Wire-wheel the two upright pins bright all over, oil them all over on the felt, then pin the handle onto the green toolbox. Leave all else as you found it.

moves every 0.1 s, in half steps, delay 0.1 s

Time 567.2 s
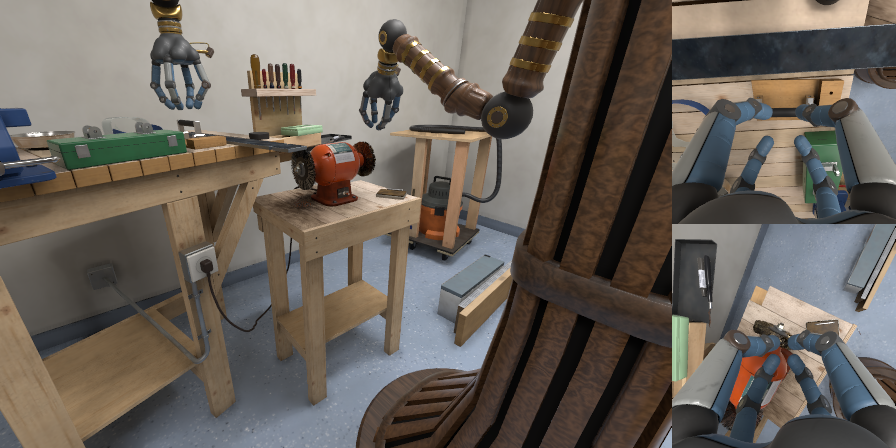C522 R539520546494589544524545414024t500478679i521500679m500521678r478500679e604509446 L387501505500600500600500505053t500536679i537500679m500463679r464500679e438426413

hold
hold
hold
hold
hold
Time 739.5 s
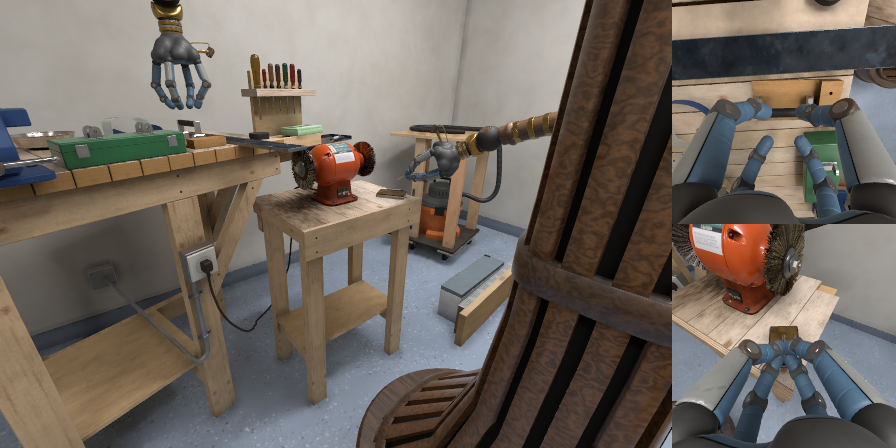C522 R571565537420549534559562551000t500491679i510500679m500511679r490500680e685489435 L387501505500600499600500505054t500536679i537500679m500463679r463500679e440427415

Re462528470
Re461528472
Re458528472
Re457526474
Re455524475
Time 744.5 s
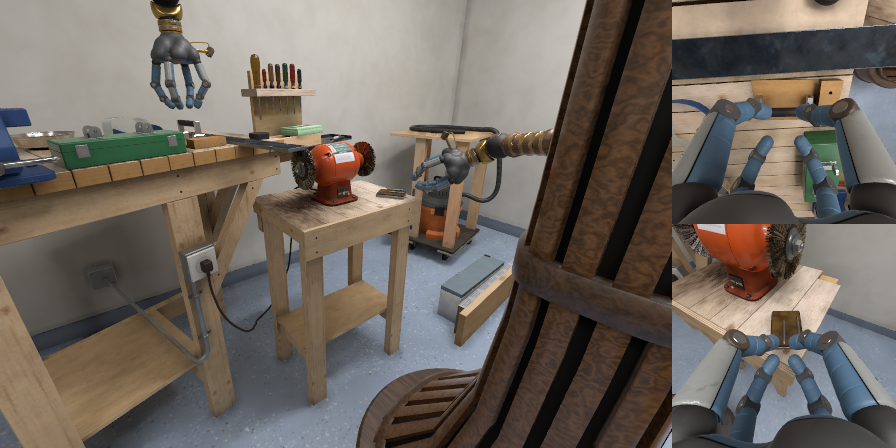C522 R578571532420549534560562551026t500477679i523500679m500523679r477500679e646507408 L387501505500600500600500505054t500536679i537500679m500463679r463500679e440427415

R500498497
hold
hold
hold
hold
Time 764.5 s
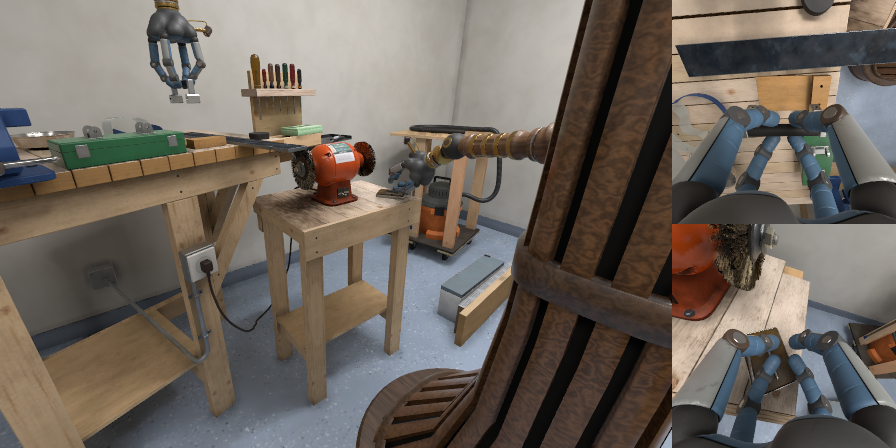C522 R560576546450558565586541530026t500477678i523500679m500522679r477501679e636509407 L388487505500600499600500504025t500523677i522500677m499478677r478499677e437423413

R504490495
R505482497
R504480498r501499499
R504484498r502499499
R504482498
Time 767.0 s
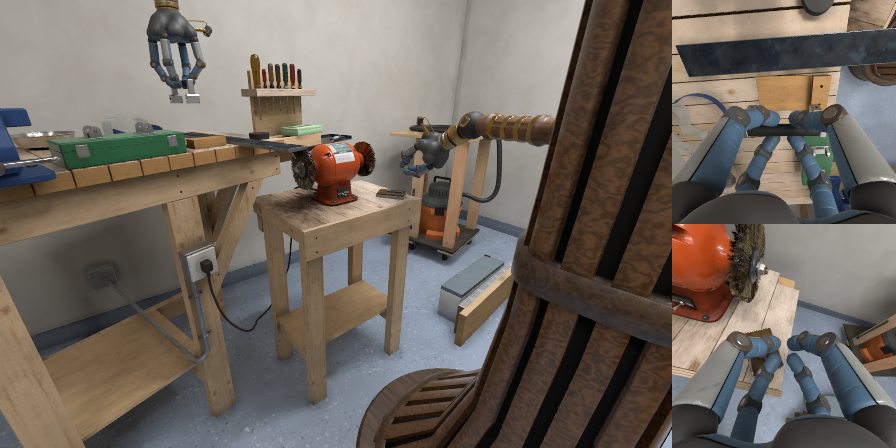C522 R569559541449557565586541531020t500480679i520500678m500519679r481500679e643506399 L388487505500600499600500504025t500523677i522500677m499478677r479499677e438423413

B500502501
B498511503
B495525506
B492538509
B491547511
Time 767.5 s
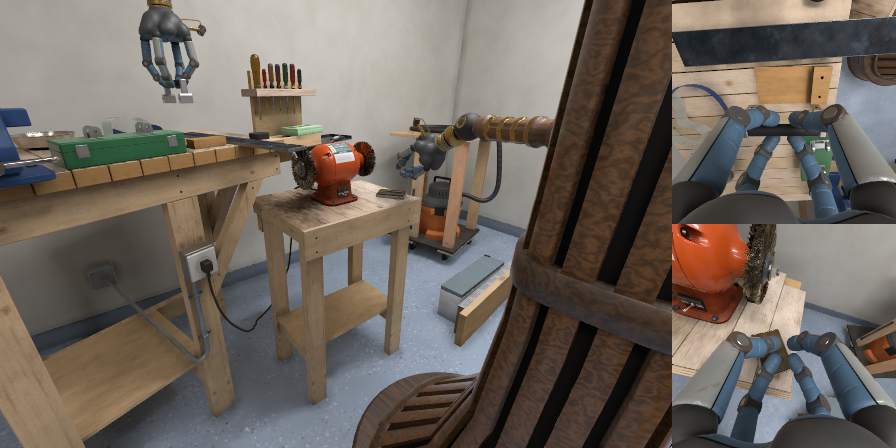C522 R563560536448557563585542532020t500480679i520500678m500519679r481500679e640506396 L382487498500600499600500505025t500523677i522500677m499478677r479499677e434423408

B490552513
B489552513
B490546512
B493537509
B495525507
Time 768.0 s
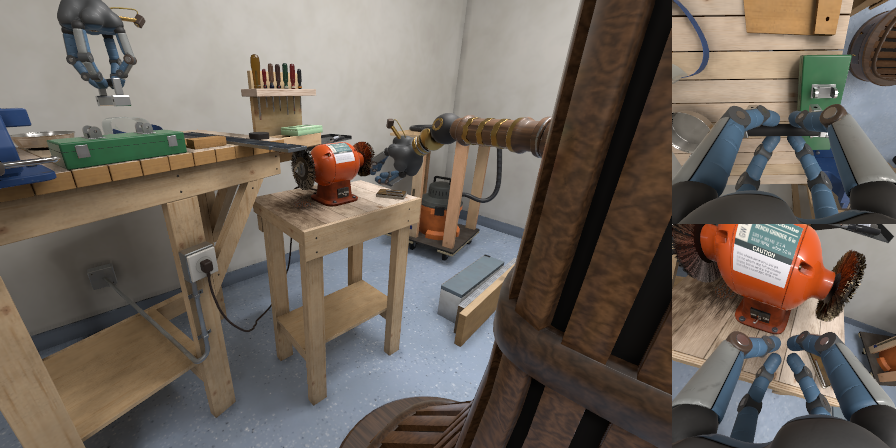C522 R536559511446557562584541536020t500480679i520500678m500519679r481500679e621506376 L357487464501600500599499510025t500523677i522500677m499478677r479499677e415423379

B498511503
hold
hold
hold
hold
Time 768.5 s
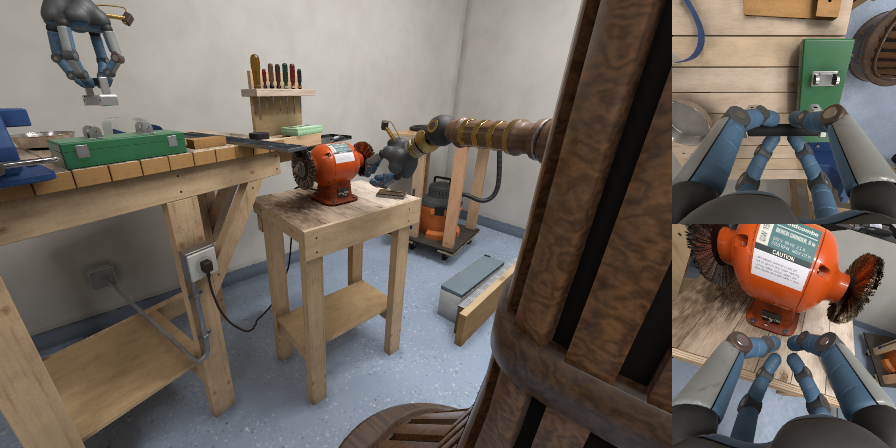C522 R533560509445557561583541536020t500480679i520500678m500519679r481500679e617506372 L355487461500600499599500511025t500523677i522500677m499478677r479499677e411423372

hold
Lt499494497i492493496
hold
hold
hold
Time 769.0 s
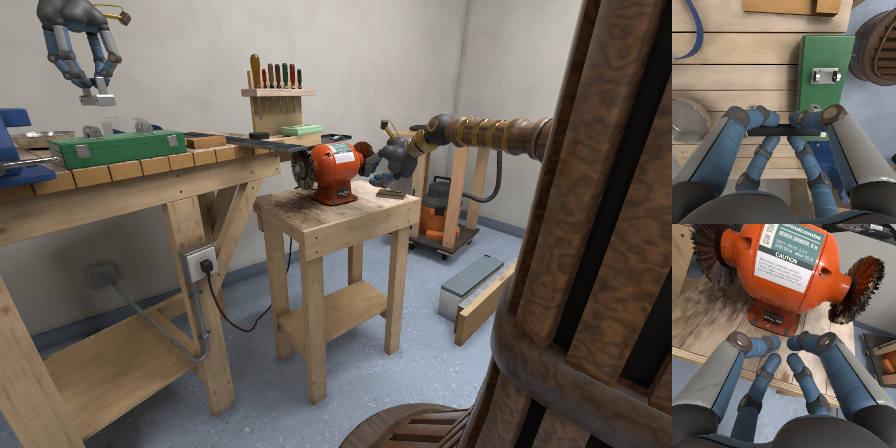C522 R533559508445557561584541537020t500480679i520500678m500519679r481500679e617506372 L354487459501600500599499511025t500523677i522500677m499478677r479499677e410423372

L504496498
hold
hold
hold
hold
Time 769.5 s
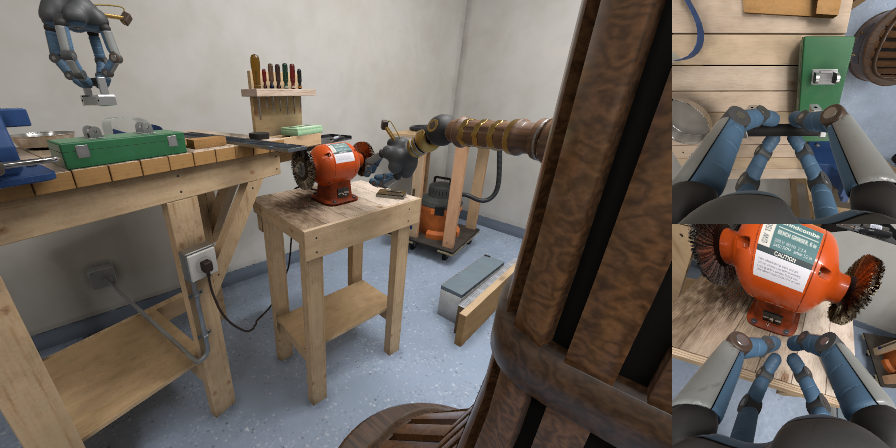C522 R533559508445557561583541537020t500480679i520500678m500519679r481500679e617506372 L354487460500600500599500511025t500523677i522500677m499478677r479499677e410423372

hold
hold
hold
hold
hold
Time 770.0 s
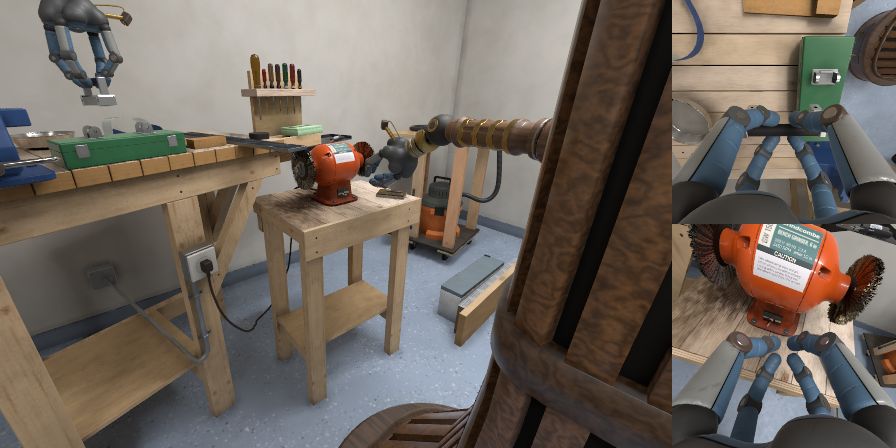C522 R533559508445557561583541537020t500480679i520500678m500519679r481500679e617506372 L354487460501600499599500511025t500523677i522500677m499478677r479499677e410423372

hold
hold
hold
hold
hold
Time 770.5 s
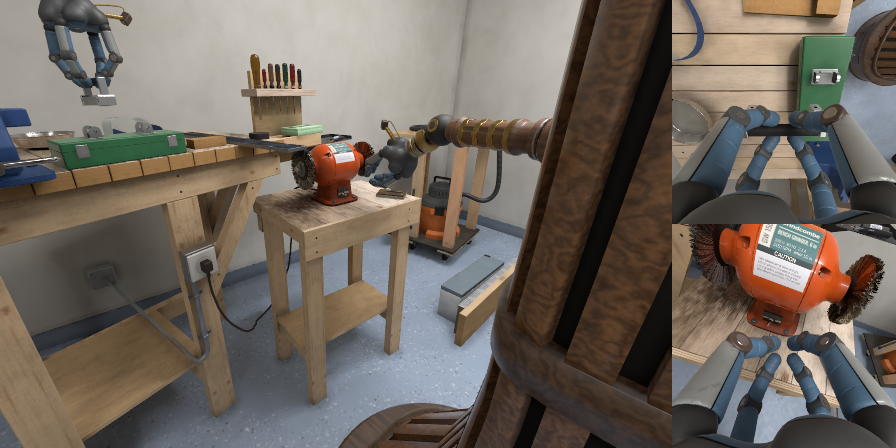C522 R533559508445557561584541537020t500480679i520500678m500519679r481500679e617506372 L354487460501600500599500511025t500523677i522500677m499478677r479499677e410423372

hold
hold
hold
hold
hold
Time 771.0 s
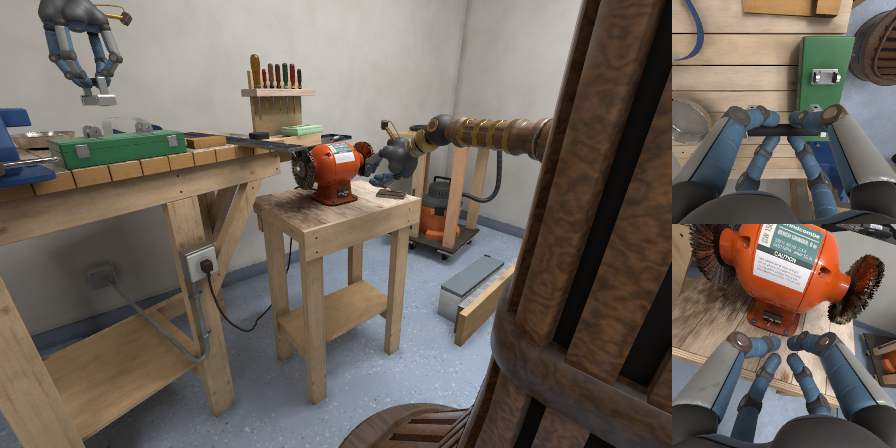C522 R533559508445557561583541537020t500480679i520500678m500519679r481500679e617506372 L354487460501600500599500511025t500523677i522500677m499478677r479499677e410423372

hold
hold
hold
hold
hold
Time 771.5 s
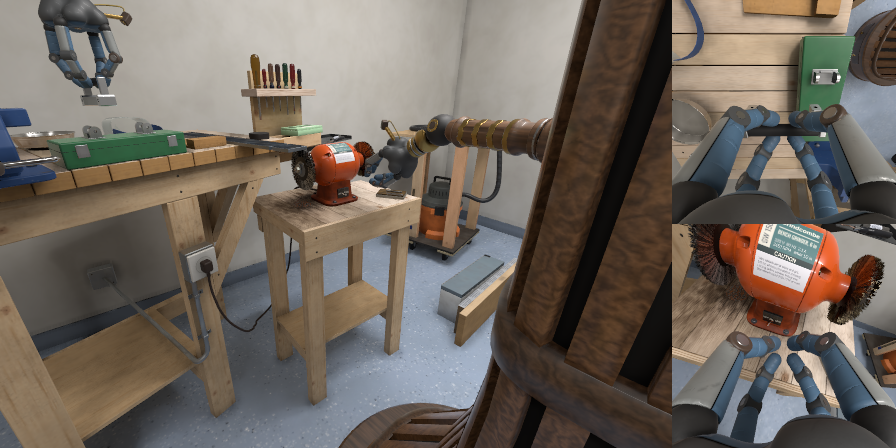C522 R533559508445557561583541537020t500480679i520500678m500519679r481500679e617506372 L354487460501600500599500511025t500523677i522500677m499478677r479499677e410423372

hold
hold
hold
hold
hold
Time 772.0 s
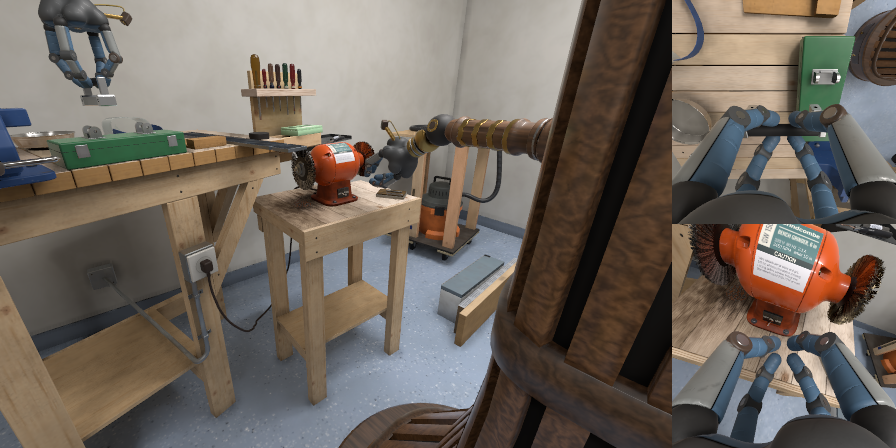C522 R533559508445557561583541537020t500480679i520500678m500519679r481500679e617506372 L354487460501600500599500511025t500523677i522500677m499478677r479499677e410423372

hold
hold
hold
R516504509496498499500 L509498492500516500500
R533508520491494498500 L516498487500534500500
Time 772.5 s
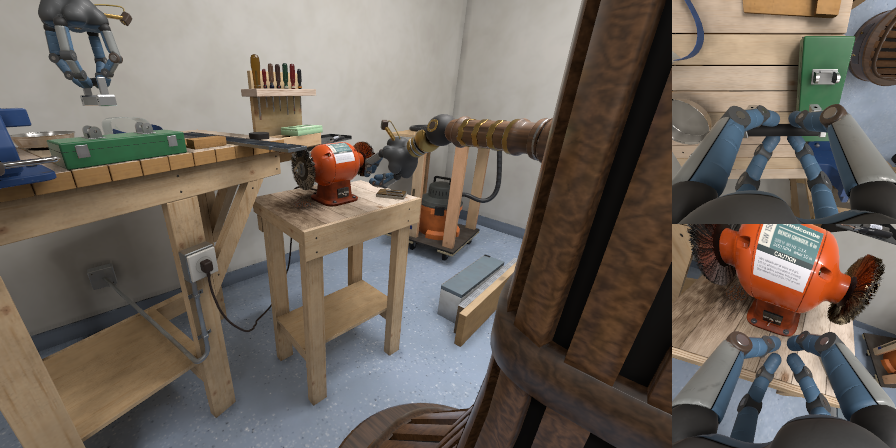C522 R533559509445558560583541537020t500480679i520500678m500519679r481500679e617506372 L354487460500600500600500509025t500523677i522500677m499478677r479499677e410423372

R554516535487488494500 L525498480500556500500
R572520545482484493500 L532498475501574498500
R581524550478484495500 L533500473501582498500e484518457
R581524553478484495500 L535498472500582500500e484512460
R572520548480484493500 L530500473500576500500e488512468
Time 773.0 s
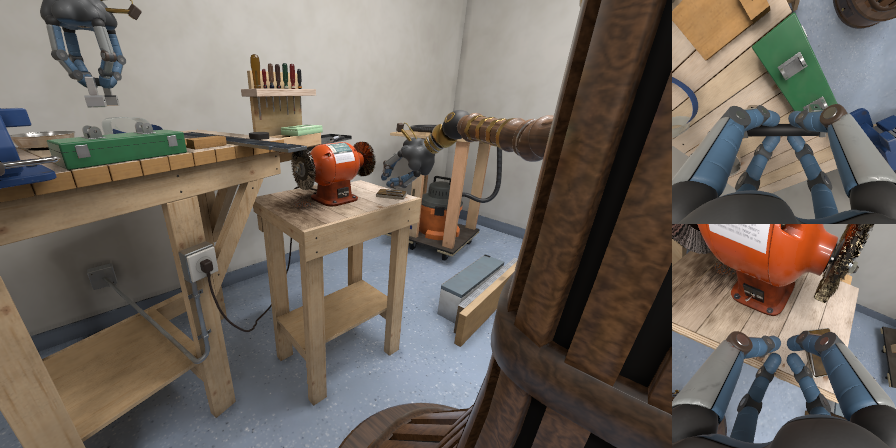C522 R551565520441568544580543541020t500480679i520500678m500519679r481500679e611509384 L362487454499600500586501448025t500523677i522500677m499478677r479499677e406430361

R564518542482486493500 L528500476500568497500e489506475
R555516537485490493500 L528498476500568497500
R545514528487492494500 L529496475500574497500
R530508517491494495500 L529498475498570499500
R515502507 L524498481500554500500
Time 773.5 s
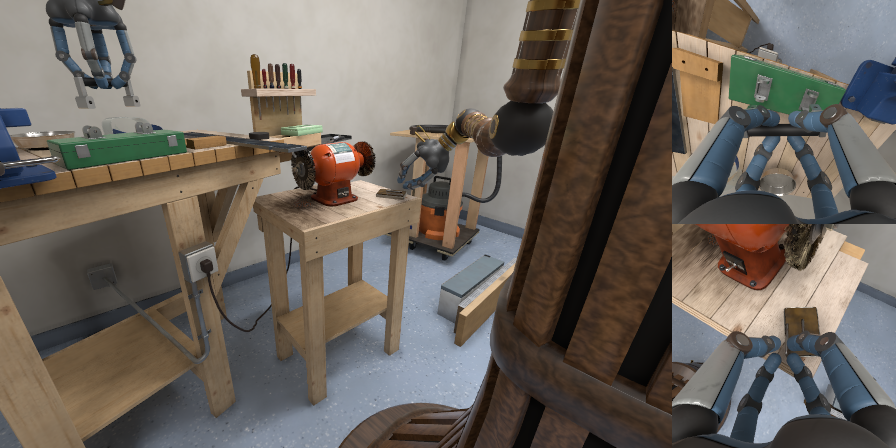C522 R565570529439575526577547544020t500480679i520500678m500519679r481500679e591511406 L369488448500600500532500405025t500523677i522500677m499478677r479499677e402433350

L516498487500534500500
R503498500500502497500 L508498494500514497500
Le500490506
R501500498
L500496497
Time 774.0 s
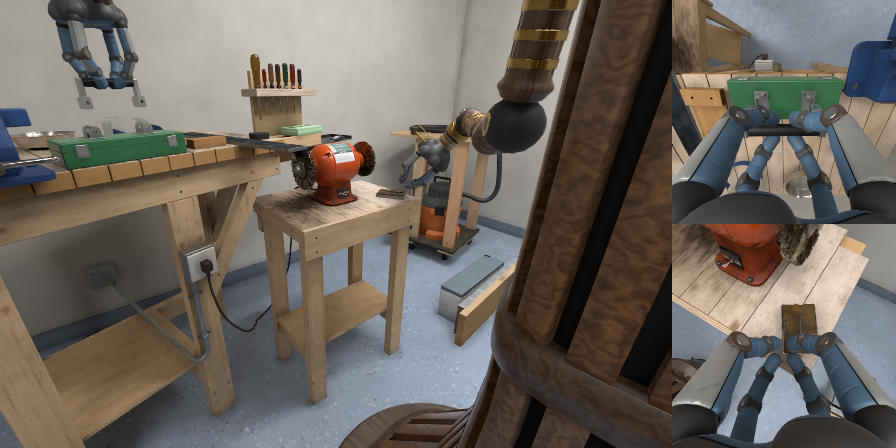C522 R566571530441576526578546543020t500480679i520500678m500519679r481500679e588511410 L372488446500600500510500401025t500523677i522500677m499478677r479499677e401434346

hold
hold
hold
hold
hold
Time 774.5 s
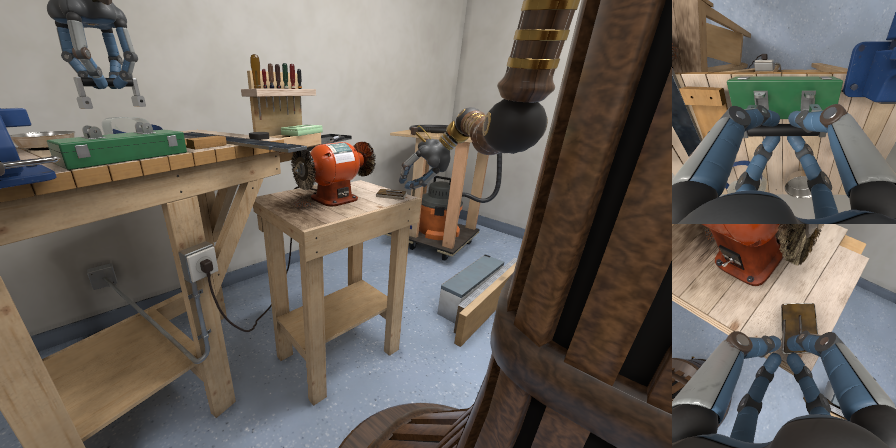C522 R567571530441576526578546543020t500480679i520500678m500519679r481500679e588511409 L372488446501600500511500401025t500523677i522500677m499478677r479499677e401433346

hold
hold
hold
hold
hold
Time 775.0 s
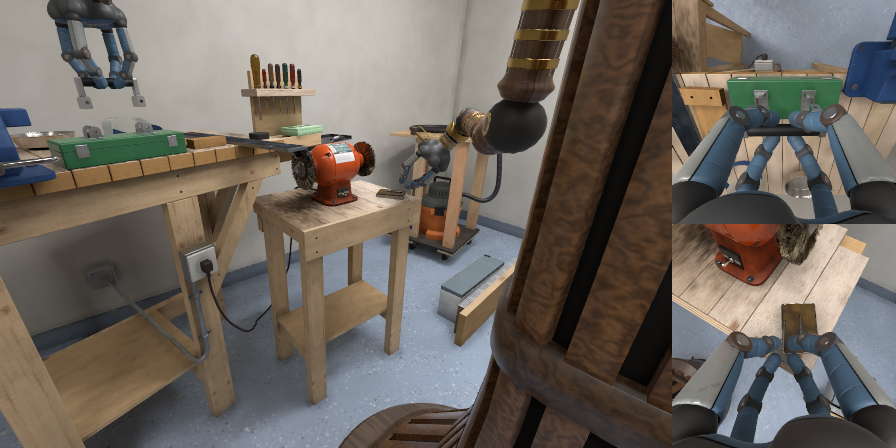C522 R567571530441576526578546543020t500480679i520500678m500519679r481500679e588511409 L372488446501600500511500401025t500523677i522500677m499478677r479499677e401433346

Lt499494497i491493495m507506497
hold
hold
hold
hold
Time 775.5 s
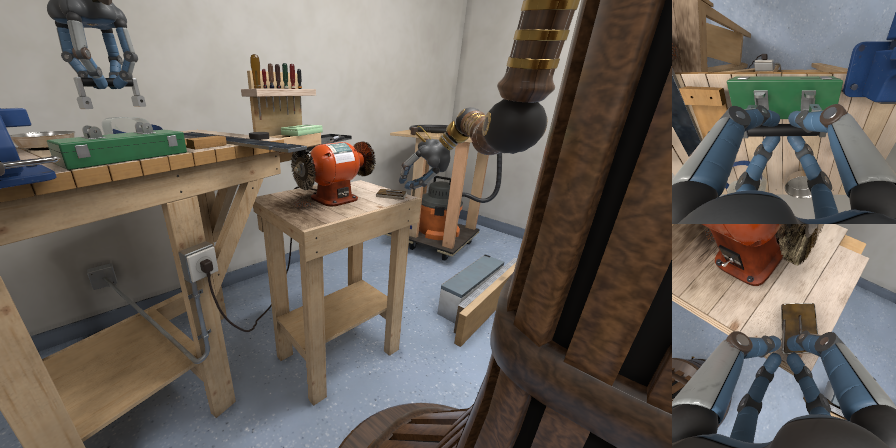C522 R567571530441576526578546543020t500480679i520500678m500519679r481500679e588511409 L372488446501600500511500401025t500523677i522500677m499478677r479499677e401433346

hold
hold
hold
hold
hold
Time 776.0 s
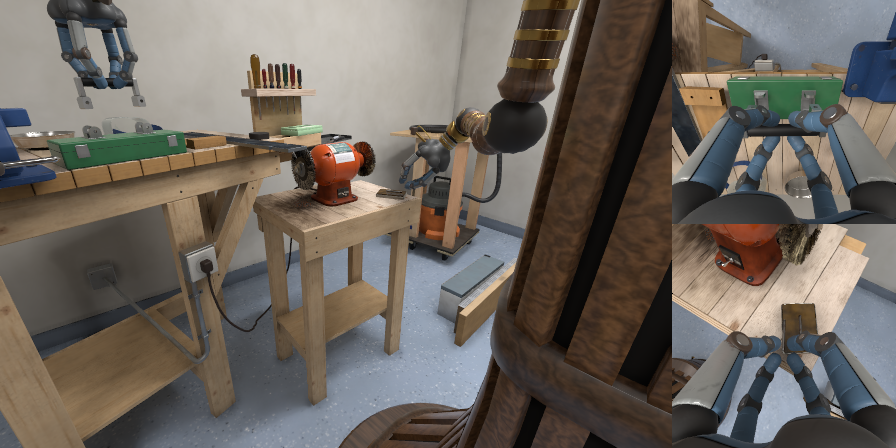C522 R567571530441576526578546543020t500480679i520500678m500519679r481500679e588511409 L372488446501600500511500401025t500523677i522500677m499478677r479499677e401433346

hold
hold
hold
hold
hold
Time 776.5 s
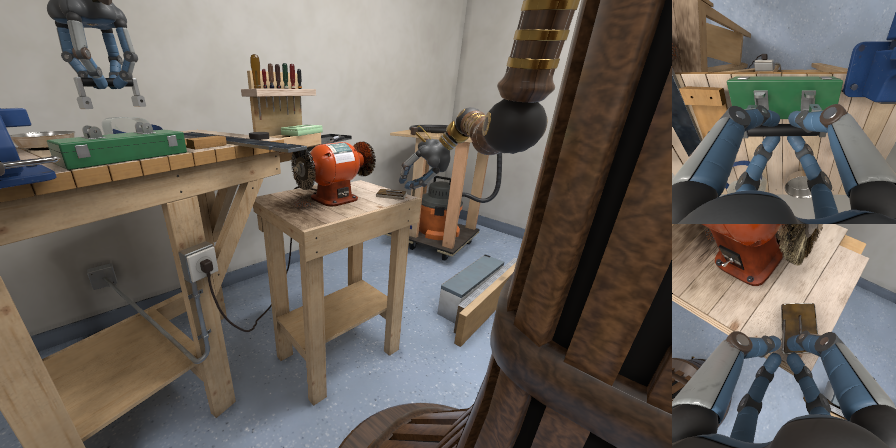C522 R567571530441576526578546543020t500480679i520500678m500519679r481500679e588511409 L372488446501600500511500401025t500523677i522500677m499478677r479499677e401433346

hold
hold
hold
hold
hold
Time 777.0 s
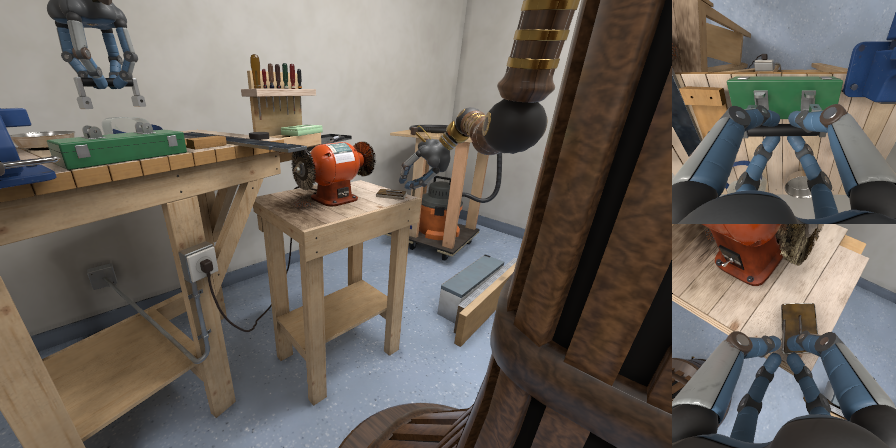C522 R567571530441576526578546543020t500480679i520500678m500519679r481500679e588511409 L372488446501600500511500401025t500523677i522500677m499478677r479499677e401433346

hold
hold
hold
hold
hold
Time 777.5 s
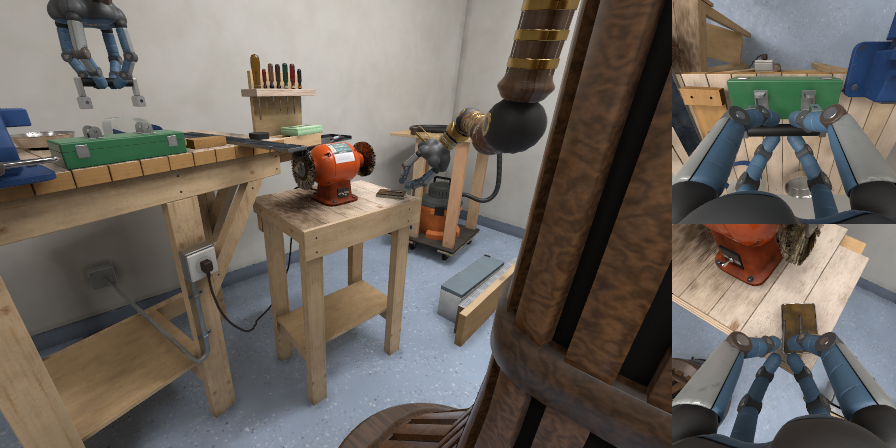C522 R567571530441576526578546543020t500480679i520500678m500519679r481500679e588511409 L372488446501600500511500401025t500523677i522500677m499478677r479499677e401433346

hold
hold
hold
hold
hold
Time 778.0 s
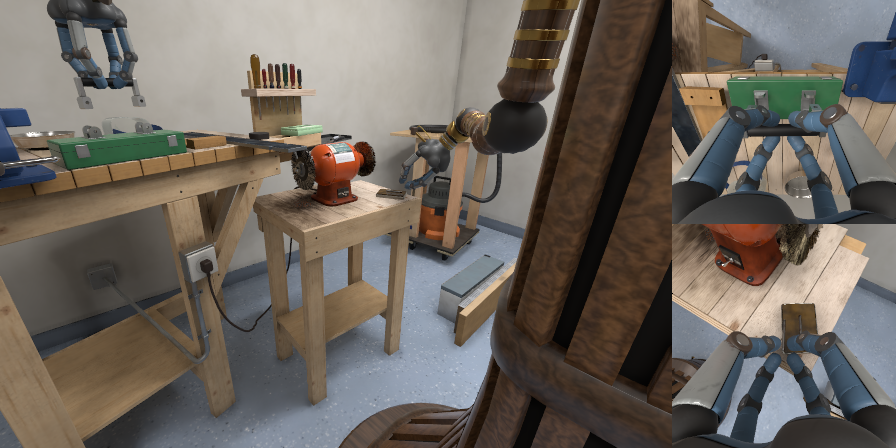C522 R567571530441576526578546543020t500480679i520500678m500519679r481500679e588511409 L372488446501600500511500401025t500523677i522500677m499478677r479499677e401433346

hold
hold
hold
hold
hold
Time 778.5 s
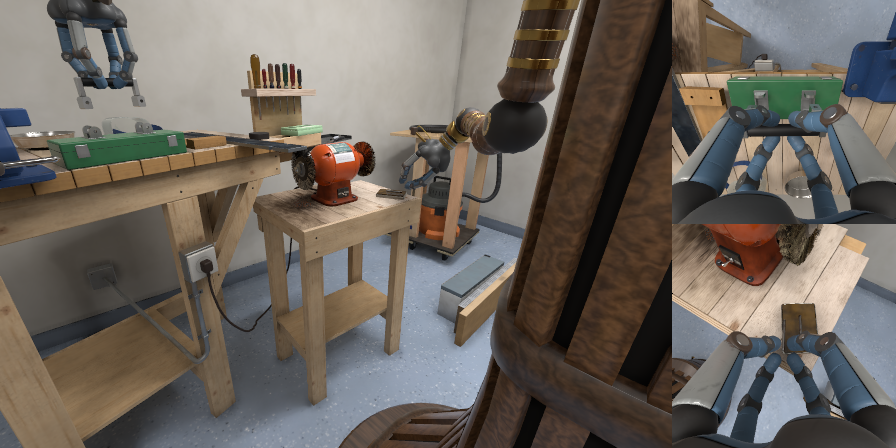C522 R567571530441576526578546543020t500480679i520500678m500519679r481500679e588511409 L372488446501600500511500401025t500523677i522500677m499478677r479499677e401433346

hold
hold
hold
L503500497500500503500
L504510495505500507500
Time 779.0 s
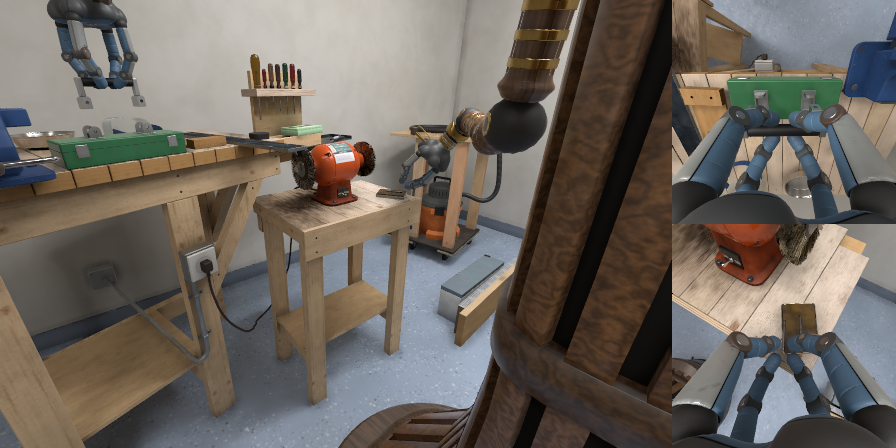C522 R567571530441576526578546543020t500480679i520500678m500519679r481500679e588511409 L372488446500600500511500401025t500523677i522500677m499478677r479499677e401433346

L505520494509500511500
L506530492511500515500
L508534491513500516500
L506528492509500511500
L504516495
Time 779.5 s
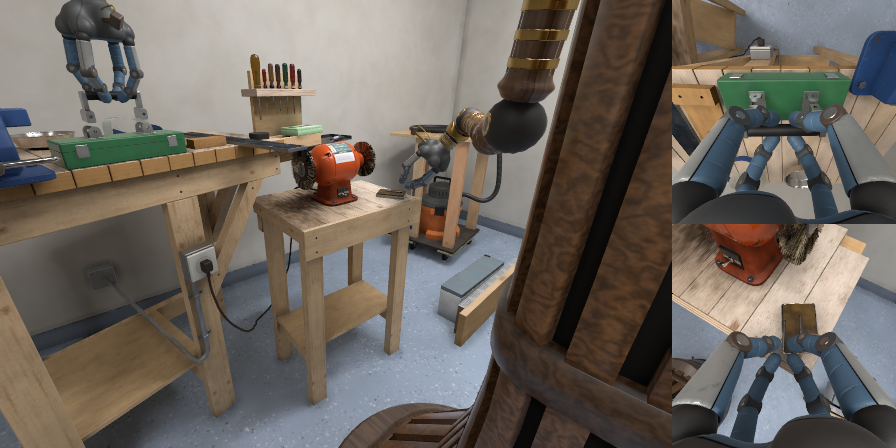C522 R567571530441576526578546543020t500480679i520500678m500519679r481500679e588511409 L373496445489599509510510401025t500523677i522500677m499478677r479499677e402441338

L503506500497500497500
L500500500494500492500
L496498505492500488500
L493500505489500485500
L496504502491500489500
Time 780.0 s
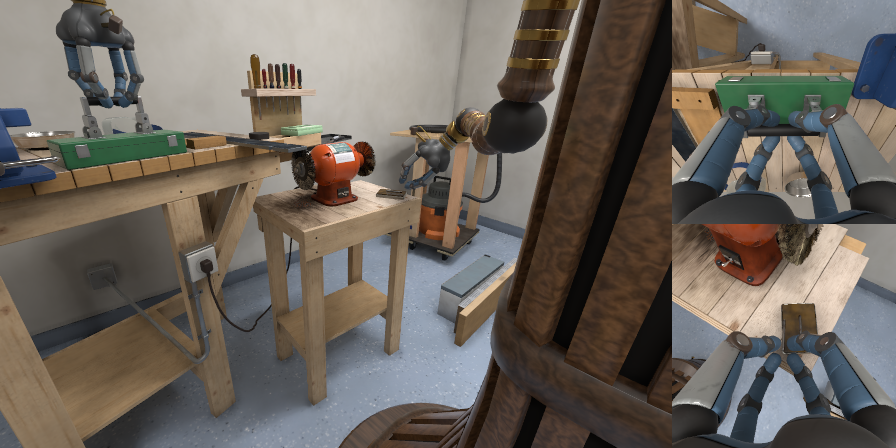C522 R567571530441576526578546543020t500480679i520500678m500519679r481500679e588511409 L372498446497600503510503401025t500523677i522500677m499478677r479499677e403440343

L497506500495500493500
L500508500497500497500t499494497i492493496m507507497
L500510497t499494497
L501512498t499494497
L501512498t499494497
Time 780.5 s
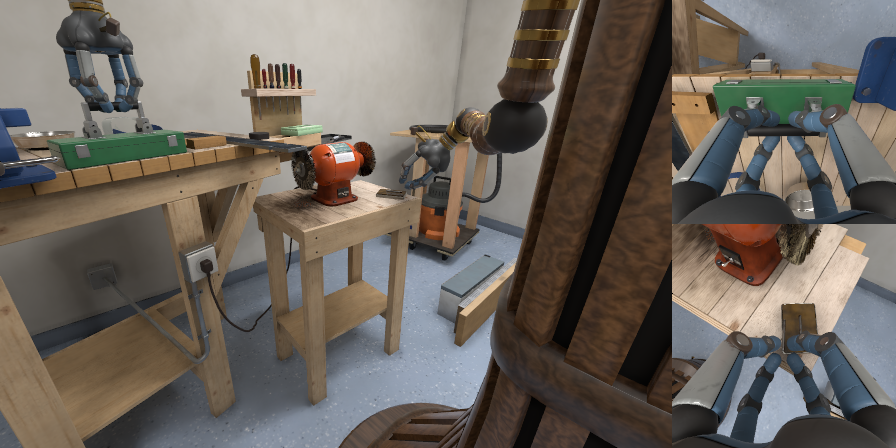C522 R567571530441576526578546543020t500480679i520500678m500519679r481500679e588511409 L371501446500600500511500401025t500523677i522500677m499478677r479499677e403440346

L501510498t499494497
L501506498t499494497
Lt499494497
Lt499494497
Lt499494497
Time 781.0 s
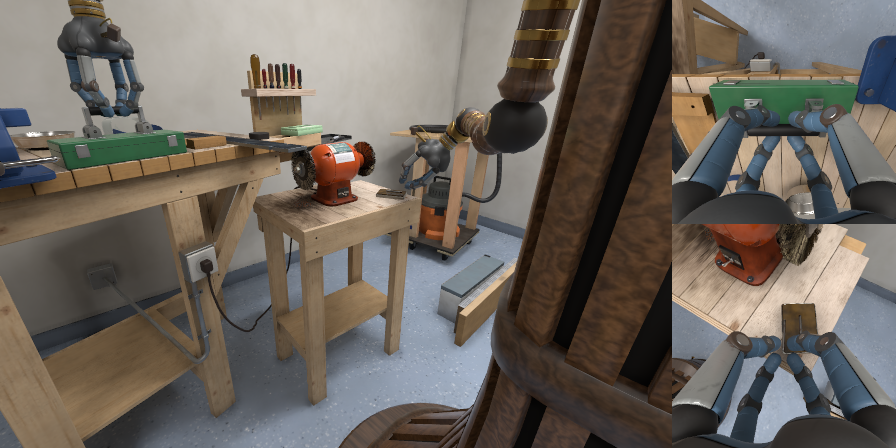C522 R567571530441576526578546543020t500480679i520500678m500519679r481500679e588511409 L371503446499600500511500401025t500523677i522500677m500478677r479499677e404441346

Lt499494497
Lt499494497
Lt499494497
Lt499494497
Lt499494497
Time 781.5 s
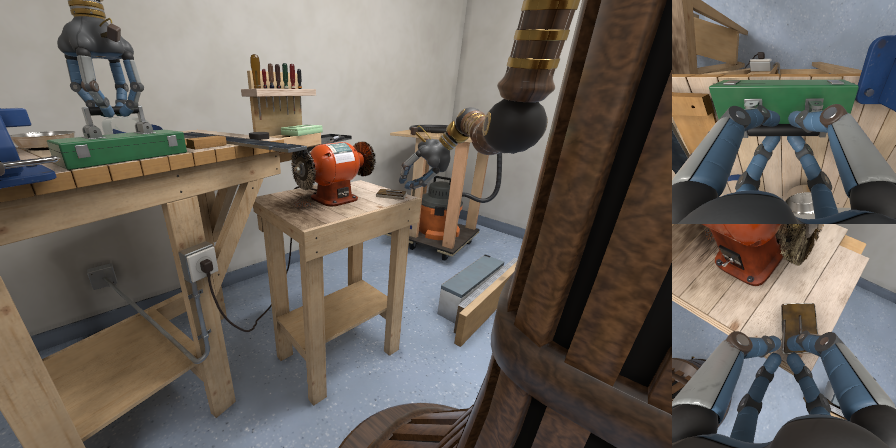C522 R567571530441576526578546543020t500480679i520500678m500519679r481500679e588511409 L371503446499600500511500401025t500523677i522500677m500478677r479499677e404441346

Lt499494497
Lt499494497
Lt499494497
Lt499494497
Lt499494497
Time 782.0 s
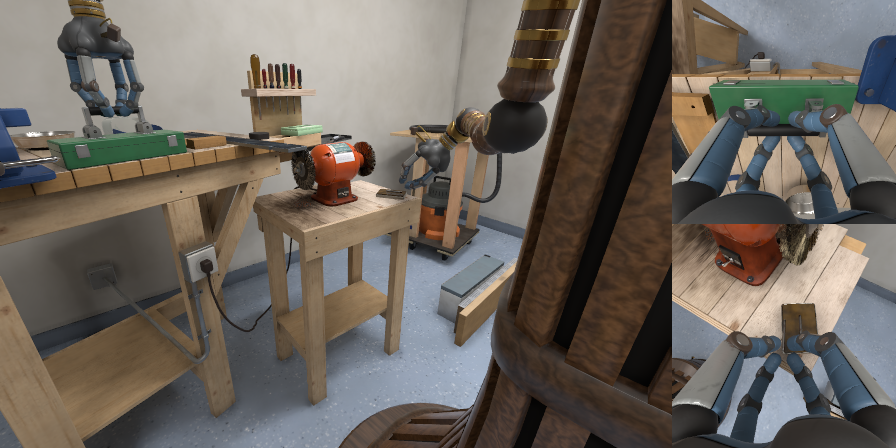C522 R567571530441576526578546543020t500480679i520500678m500519679r481500679e588511409 L371503446499600500510500401025t500523677i522500677m500478677r479499677e404441346

Lt499494497
Lt499494497
Lt499494497
Lt499494497
Lt499494497
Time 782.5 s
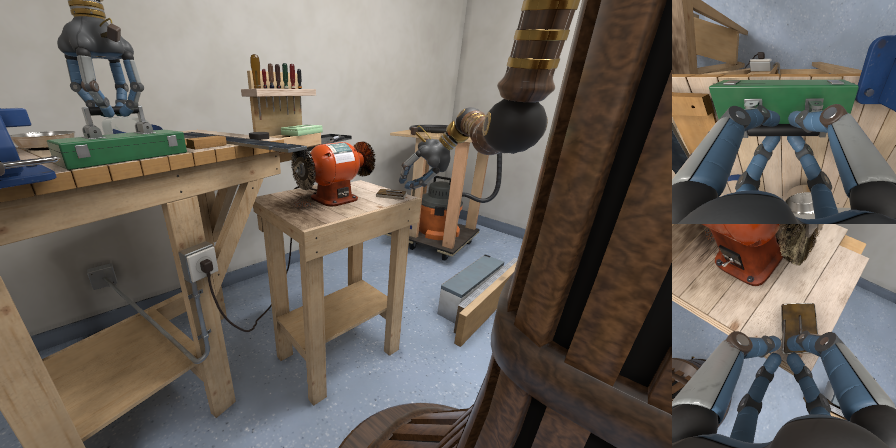C522 R567571530441576526578546543020t500480679i520500678m500519679r481500679e588511409 L371503446499600500510500401025t500523677i522500677m500478677r479499677e404441346

Lt499494497
Lt499494497
Lt499494497
Lt499494497
Lt499494497
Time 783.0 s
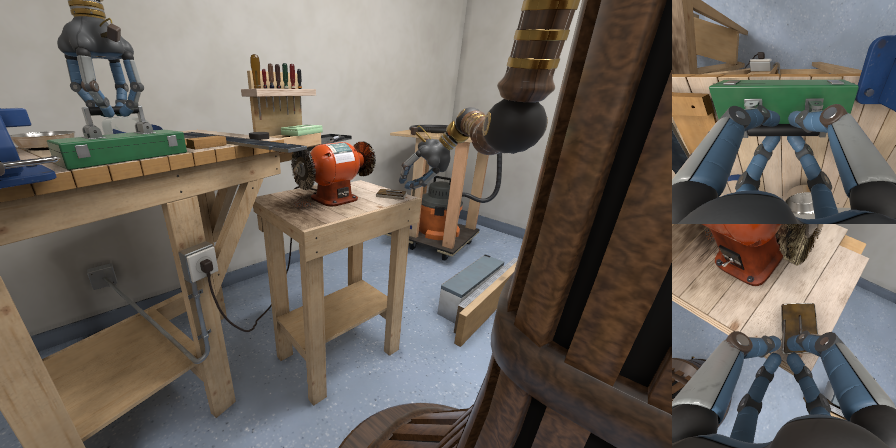C522 R567571530441576526578546543020t500480679i520500678m500519679r481500679e588511409 L371503446499600500510500401025t500523677i522500677m500478677r479499677e404441346

Lt499494497
Lt499494497
Lt499494497
Lt499494497
Lt499494497i492493496
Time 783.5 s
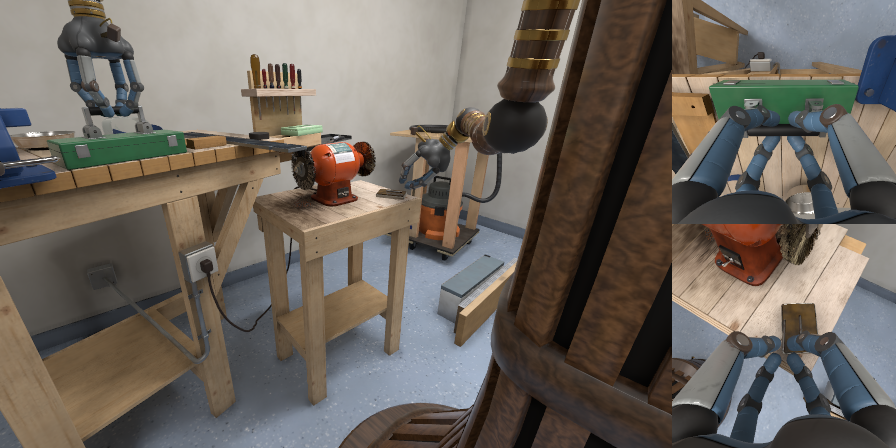C522 R567571530441576526578546543020t500480679i520500678m500519679r481500679e588511409 L371503446499600500510500401025t500523677i522500677m500478677r479499677e404441346

Lt499494497
Lt499494497
Lt499494497
Lt499494497
L501500498t499496499i495496498m504504498r505504498
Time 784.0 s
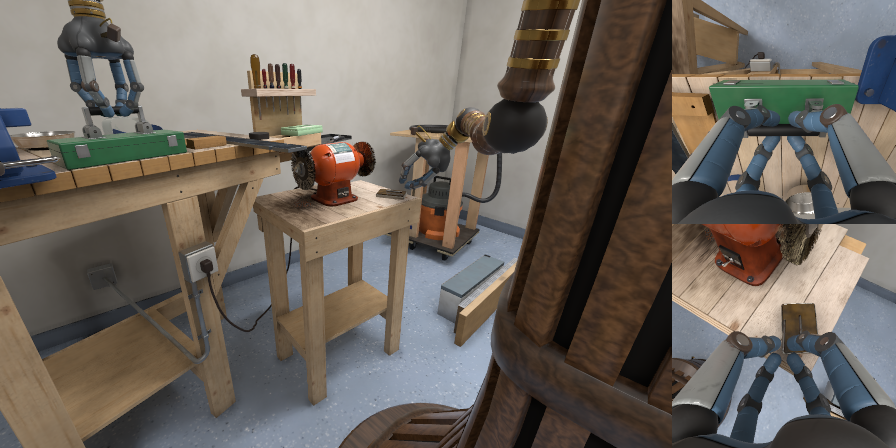C522 R567571530441576526578546543020t500480679i520500678m500519679r481500679e588511409 L371503446499600500511500401025t500523677i522500677m500478677r479499677e404441346

Lt500499500i499499500m501501500r501501500
Lt500501500i501500500m500499500r499500500
Lt500501499i502499500m500498500r498500500
Lt500502500i502499500m501498500r498501500
L503500497t500503500i503499500m501497500r497501500
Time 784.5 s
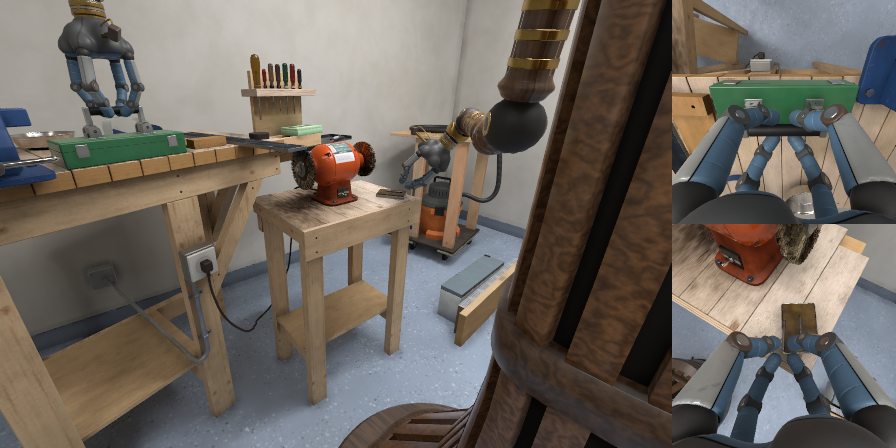C522 R567571530441576526578546543020t500480679i520500678m500519679r481500679e588511409 L371503446499600500511500401028t500525677i524501678m499476677r477499678e404441346

Lt500506500i506499500m501494500r494501500
Lt500506501i506499501m501494501r494501501
Lt500504501i505500501r494501501
Li503500501m500497501
hold
